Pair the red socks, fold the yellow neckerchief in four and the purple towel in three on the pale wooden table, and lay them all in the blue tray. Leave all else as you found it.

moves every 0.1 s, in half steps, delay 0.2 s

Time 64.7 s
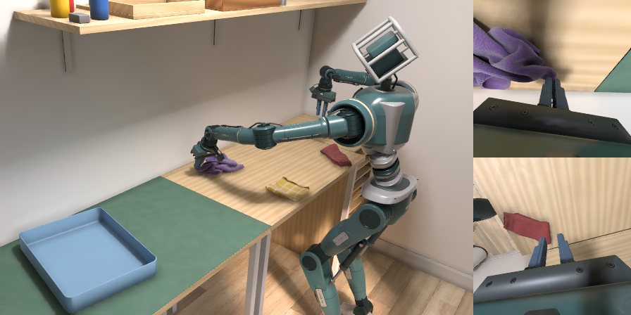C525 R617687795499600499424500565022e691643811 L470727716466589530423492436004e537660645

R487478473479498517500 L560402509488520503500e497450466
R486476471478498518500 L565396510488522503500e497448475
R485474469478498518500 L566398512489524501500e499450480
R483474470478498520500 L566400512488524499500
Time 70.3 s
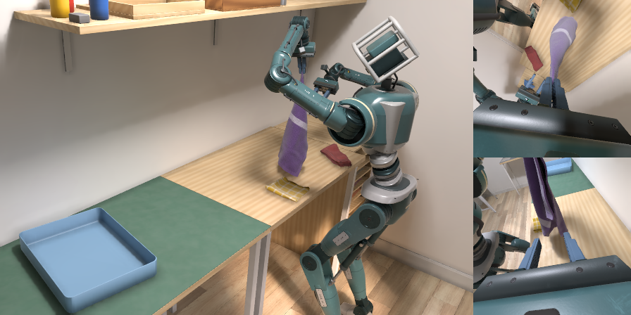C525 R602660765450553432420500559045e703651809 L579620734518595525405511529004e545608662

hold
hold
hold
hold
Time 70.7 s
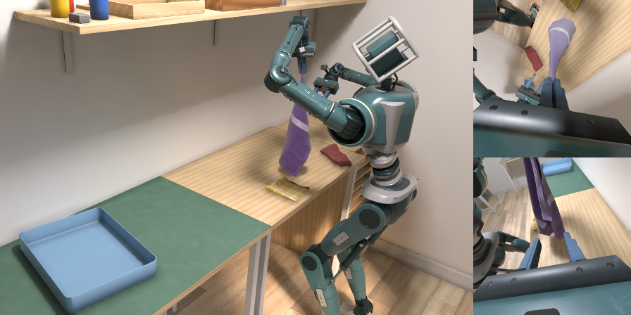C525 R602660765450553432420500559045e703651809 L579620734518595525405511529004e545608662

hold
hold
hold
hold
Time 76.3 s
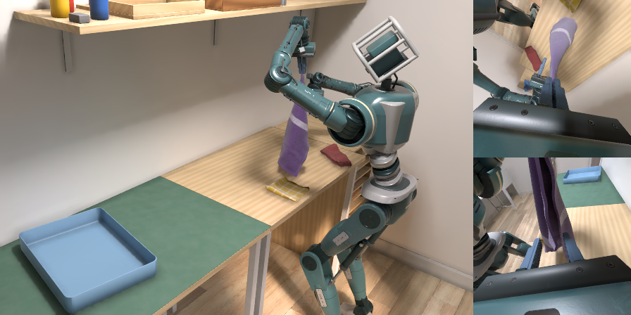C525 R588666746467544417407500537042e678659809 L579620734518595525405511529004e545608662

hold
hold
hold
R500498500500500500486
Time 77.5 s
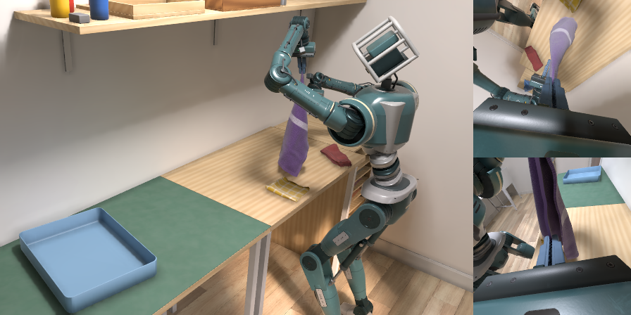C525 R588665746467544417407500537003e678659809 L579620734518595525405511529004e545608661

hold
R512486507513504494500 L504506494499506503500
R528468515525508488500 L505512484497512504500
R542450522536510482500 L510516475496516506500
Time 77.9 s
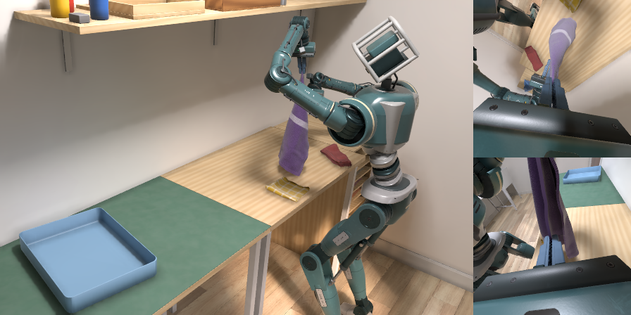C525 R588665746467545417407500537003e678659809 L579620734518595524405511530004e545608661

R550438525545512478500 L512520470497518508500e495504485
R552432524550516475500 L511524468497520508500e495502480
R550432520549516474500 L511524468495522509500e498496479
R545434516547514473500 L512522470495520509500e501492479
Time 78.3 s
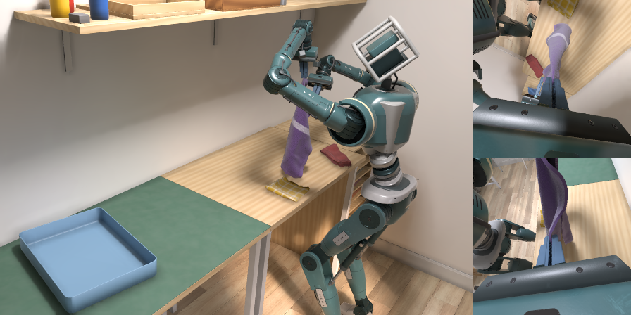C525 R598653751469572438411501545003e681644811 L581624728516597520409507541004e544609659

R542436513544514472500 L511520472497520508500e499496480
R535444507537514475500 L508518476499516507500
R527452505530510479500 L507516479498514505500
R520464504522506485500 L505512484497510504500
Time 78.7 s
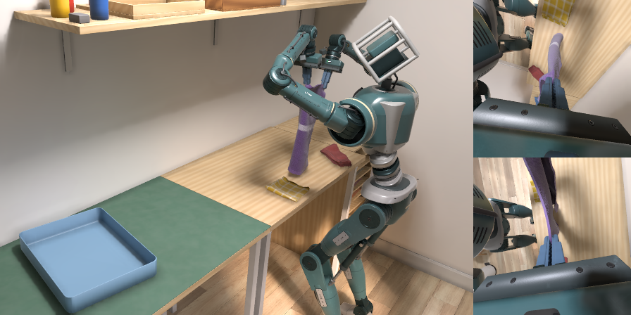C525 R607639754481593470417500555003e676623808 L583629722512598516416502554004e543609655

R514476502515506490500 L502506490497508504500
R508488503 L503502496
L502502499
R501500502500500500500
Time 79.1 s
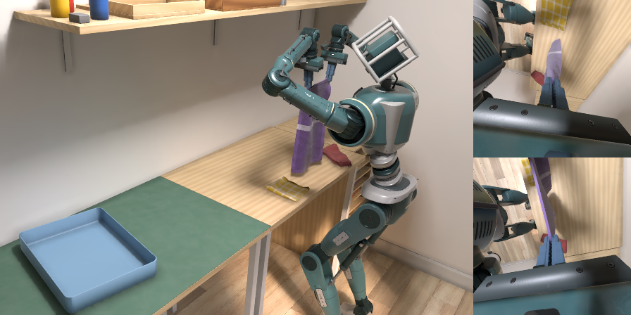C525 R611632755489598486420500560003e672612803 L584631719511598514420500560004e543610653

hold
hold
hold
hold
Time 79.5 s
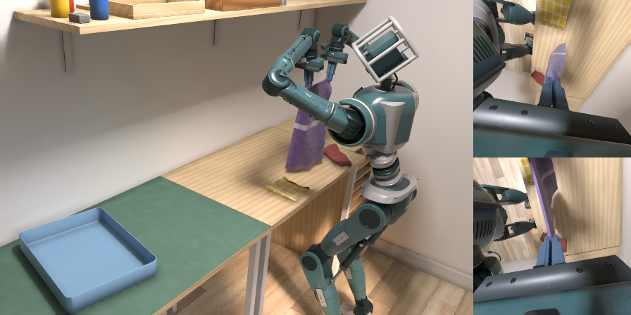C525 R612631755489598486420500560003e672612803 L584631719511598514420500560004e543610653

hold
hold
hold
hold
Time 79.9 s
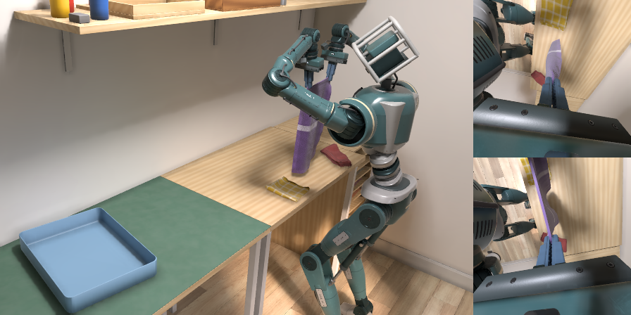C525 R612631755489598486420500560003e671612803 L584631719511598514420500560004e543610653

hold
hold
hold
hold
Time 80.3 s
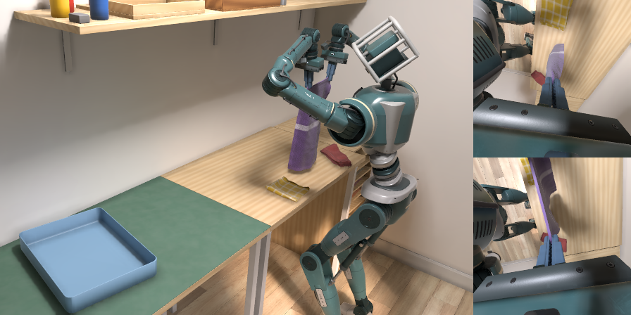C525 R612631755489598486420500560003e671612803 L584631719511598514420500560004e543610653

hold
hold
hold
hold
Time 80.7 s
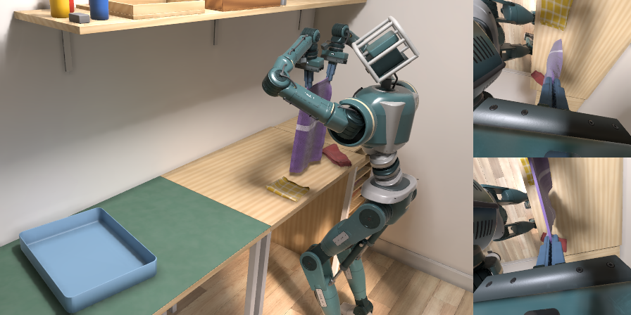C525 R612631755489598486420500560003e671612803 L584631719511598514420500560004e543610653

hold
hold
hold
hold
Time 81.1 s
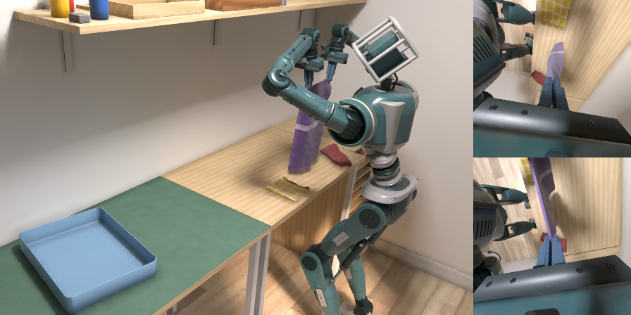C525 R612631755489598486420500560003e671612803 L584631719511598514420500560004e543610653

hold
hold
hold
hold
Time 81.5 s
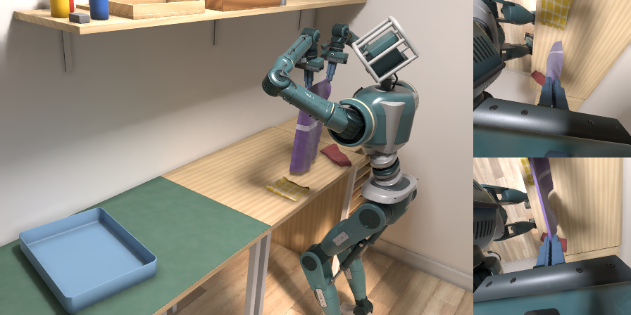C525 R612631755489598486420500560003e671612803 L584631719511598514420500560004e543610653

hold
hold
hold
R503506496511500490500e498474487 L505504496489500510500e512478507
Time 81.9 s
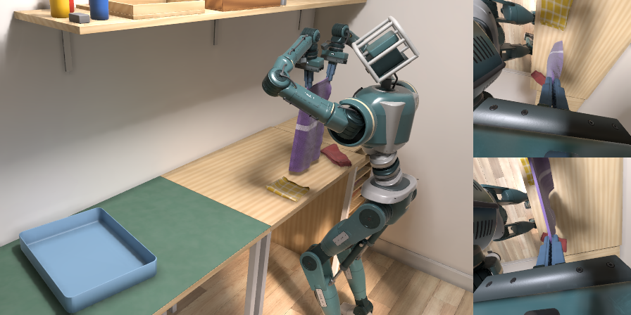C525 R612631755489598486420500560003e671612803 L584631719511598514420500560004e543610653

R505514496521500483500e492454475 L506512495479500517500e523458515
R492530506520500486500e491462478 L492530506480500514500e522464514
R471550523513500491500e487490491 L470548521487500509500e508488512
R454558534e479512502 L454556534494500505500e494514514
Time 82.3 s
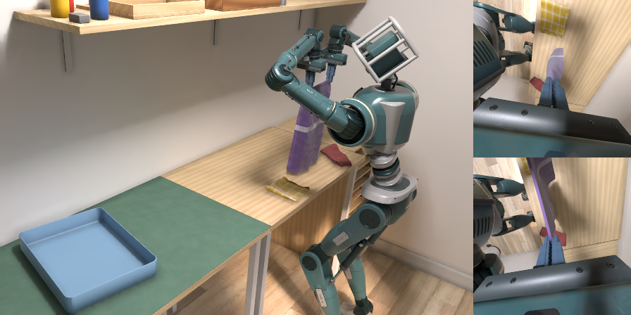C525 R612634754497600496420500560003e670606800 L585633718503600504420500560004e545605655

R448556539 L447556537e487528515
R446550540500500500500 L446550540e486530513
R445546543 L442546542
R442544544 L441546542
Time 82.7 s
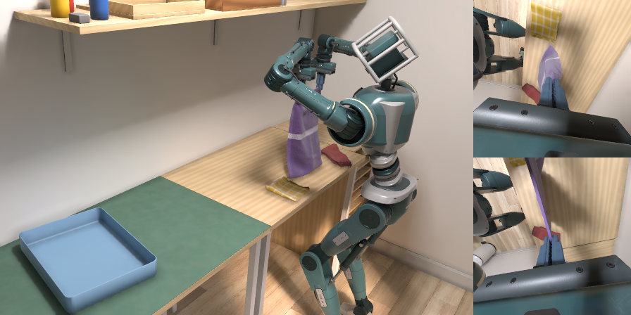C525 R602646762500600500420500560003e666608799 L575645725500600500420501560004e545607658

R440544545 L442546544500500500500
R442544544 L442546544
R442546544 L441544542
R442546544 L441544542e500520527
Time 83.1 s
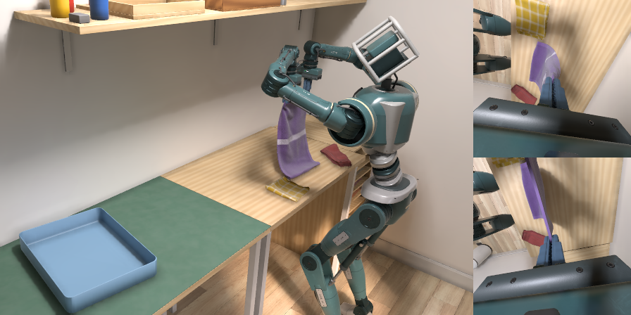C525 R589656771501600500420501560003e659613800 L562656735501600499420501560004e543613663

R440546545 L441546542
R442544544 L441546542
R444542541 L444542541
R452536535 L454534534
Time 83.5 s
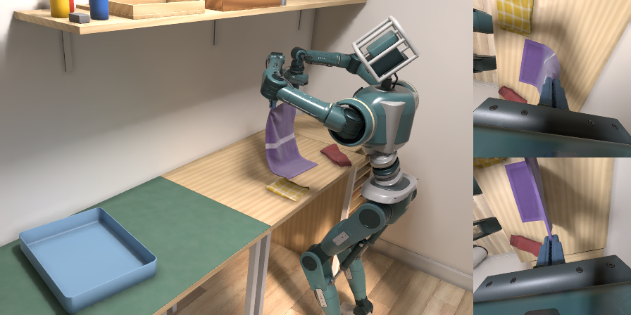C525 R577666781501600500420501560003e651619798 L550665744501600499420501560004e542619669

R466526526 L466526526
R483512515 L480514514
R495504504
hold
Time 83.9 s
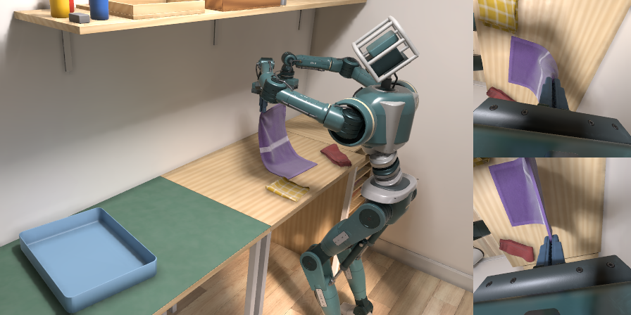C525 R568673788500600500420500560003e643624795 L540672751500600500420501560004e544624676

hold
hold
hold
hold
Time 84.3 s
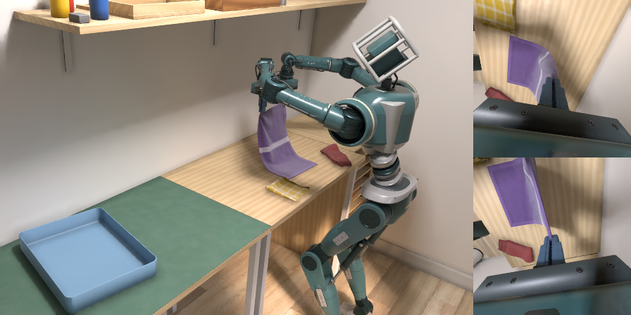C525 R567673788500600500420500560003e642625795 L540673751500600500420500560004e544625676

hold
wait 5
R505502497 L505502496
R529516477 L527516478e490498476
R555532453500502500500 L551532455e482502455
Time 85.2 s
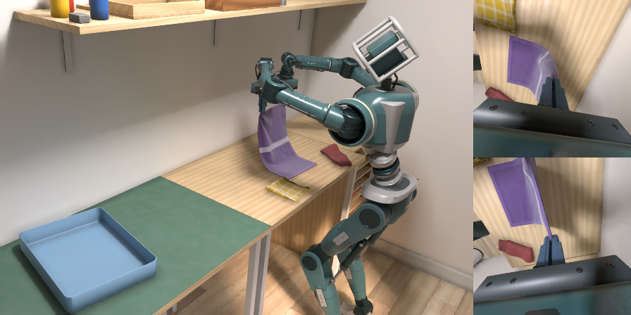C525 R567673788500600500420500560003e643625795 L540672751500600500420500560004e544625676

R574542437500504500500e553504532 L568540440498502501500e479508443
R583548428e552504528 L577546434498504501500e481514447
R586550426499504498500 L580550432500504500500e484516454
R586552426499506498500 L582552431500504500500e487516460
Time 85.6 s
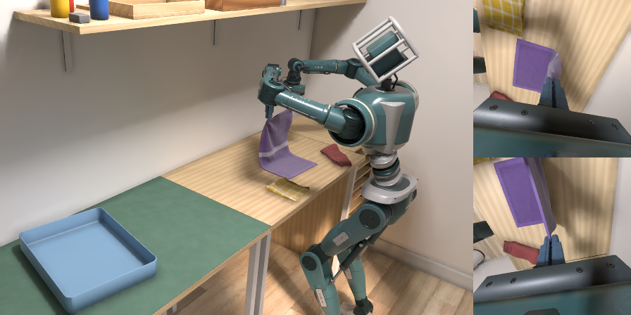C525 R578679779499600501420499560003e651626800 L550678743500600500420500561004e540625668

R585550427 L580550432e490514467
R586550426499504498500 L582550431497504499500e492514475
R586550426 L580550432e495516485
R586550426499504498500 L580550432500504500500e495520489
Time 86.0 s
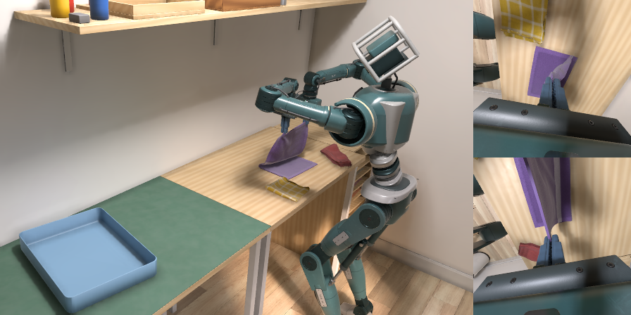C525 R596690763499600501422499563003e659628804 L568690728499600501422499562004e537628659

R585552427497504499500 L580552432500504500500e499520503
R574550437496504495500 L569550441496504495500
R522542485484502481500 L518542487483504479500
R461536535470500466500 L460536533470502466500
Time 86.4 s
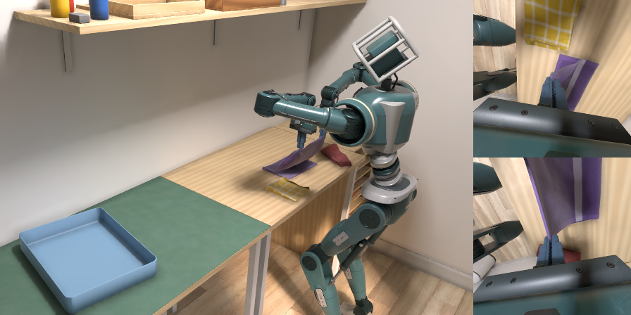C525 R615701747500600500424500565003e661631806 L586701712500600500424500565004e537632657

R430542561465502461500 L431542559467500460500
R425548566470500466500 L428548562471500463500
R428554562474500470500 L431554559474500470500
R432558558480500477500 L434560557479500475500
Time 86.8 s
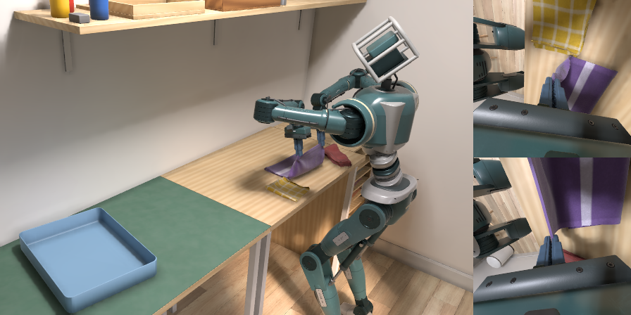C525 R612710750521596482428527563003e658641806 L582710716521596482427528563004e536641661

R441558553484498481500 L441558551483500479500
R449552545486498485500 L450550543486502485500e537538571
R463540534491500491500 L462540532491502491500
R472532525497500495500 L473534522496500495500
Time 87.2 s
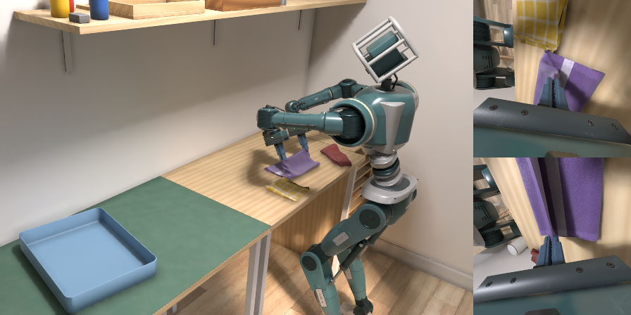C525 R597723763539586466435552556003e646653799 L567722729540585466436552556004e542654675

R478530520 L478530518
R481528516 L480528514
R490518512 L489518510
hold
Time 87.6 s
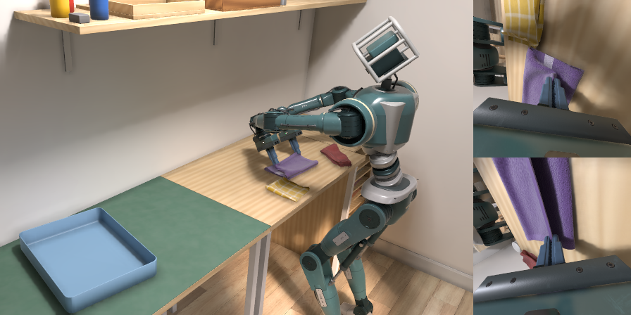C525 R590731769543582462438557554003e637659791 L560730734544582462438558553004e548660686

hold
hold
hold
hold
